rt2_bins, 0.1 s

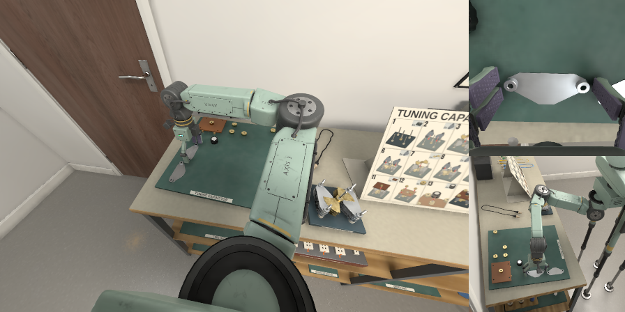R 667 257 18, 0 0 -100, -100 6 0, 108. Base. Camera 234 12 495, 67 10 -74, 15 -99 0

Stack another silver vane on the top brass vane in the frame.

0 128 128 128 128 128 128 68 128 128 128
